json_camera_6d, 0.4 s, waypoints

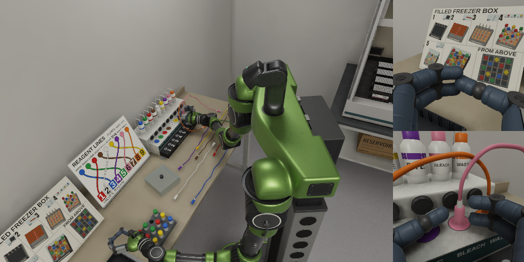R -94 -140 2000, -61 -48 63, 78 -53 34, 22, tips 0 -20 129, 12 20 131, -12 19 130. L -373 469 1274, -99 1 12, 9 -61 79, 0, tips 0 5 128, 12 -4 131, -12 -4 131. Base. Camera 2121, -7 -74 -67
{"right": {"position": [-0.094, -0.140, 2.000], "rotation": [-0.170, -0.694, -0.699, 0.775, -0.532, 0.340], "gripper": 0.022, "thumb": [0.000, -0.020, 0.129], "index": [0.012, 0.020, 0.131], "middle": [-0.012, 0.019, 0.130]}, "left": {"position": [-0.373, 0.469, 1.274], "rotation": [-0.086, -0.790, -0.606, 0.088, -0.612, 0.786], "gripper": 0.000, "thumb": [0.000, 0.005, 0.128], "index": [0.012, -0.004, 0.131], "middle": [-0.012, -0.004, 0.131]}, "base": [0.000, 0.000, 0.000]}

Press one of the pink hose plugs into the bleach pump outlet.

{"right": {"position": [-0.073, -0.137, 1.944], "rotation": [-0.170, -0.694, -0.700, 0.775, -0.532, 0.340], "gripper": 0.024, "thumb": [0.000, -0.024, 0.129], "index": [0.012, 0.022, 0.131], "middle": [-0.012, 0.022, 0.131]}, "left": {"position": [-0.373, 0.469, 1.274], "rotation": [-0.085, -0.790, -0.607, 0.088, -0.613, 0.785], "gripper": 0.000, "thumb": [0.000, 0.006, 0.128], "index": [0.012, -0.003, 0.130], "middle": [-0.012, -0.003, 0.130]}, "base": [0.000, 0.000, 0.000]}
